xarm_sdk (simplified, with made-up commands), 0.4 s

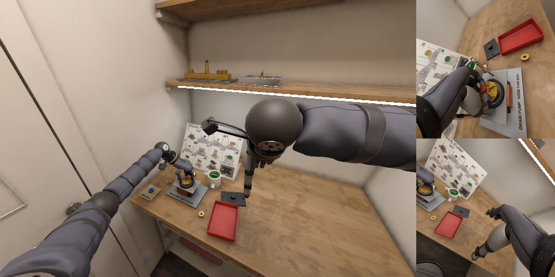R 440 35 382, 0 0 -100, 100 0 0, 96, tips 15 -12 123, 21 106 124, 4 106 125, -13 107 122, -28 104 102. L 607 354 93, 0 0 -100, -44 90 0, 6, tips 17 -32 106, 18 -62 108, 7 -43 70, -10 -40 63, -21 -39 57. Base. Camera 135 34 652, 81 33 -48, 38 -93 0
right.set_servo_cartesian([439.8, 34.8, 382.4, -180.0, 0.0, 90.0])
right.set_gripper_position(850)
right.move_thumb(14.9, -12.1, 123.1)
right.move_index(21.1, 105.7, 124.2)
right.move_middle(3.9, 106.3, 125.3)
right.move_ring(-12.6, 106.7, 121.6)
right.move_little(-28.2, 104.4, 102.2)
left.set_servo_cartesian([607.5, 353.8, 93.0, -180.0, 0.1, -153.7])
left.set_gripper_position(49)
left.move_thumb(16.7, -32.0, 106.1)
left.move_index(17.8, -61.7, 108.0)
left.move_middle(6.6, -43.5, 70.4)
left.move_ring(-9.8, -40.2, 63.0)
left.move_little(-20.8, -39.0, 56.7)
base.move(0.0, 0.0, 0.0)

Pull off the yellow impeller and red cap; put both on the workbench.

right.set_servo_cartesian([439.8, 34.8, 382.5, -180.0, 0.0, 90.0])
right.move_thumb(14.9, -12.0, 123.1)
left.set_servo_cartesian([607.5, 353.8, 97.2, -179.9, 0.1, -153.7])
left.set_gripper_position(0)
left.move_thumb(22.7, -64.3, 83.1)
left.move_index(25.7, -30.4, 81.1)
left.move_middle(6.6, -43.5, 65.4)
left.move_ring(-9.7, -40.1, 58.0)
left.move_little(-20.6, -39.1, 52.8)
base.move(-0.1, 0.0, 0.0)
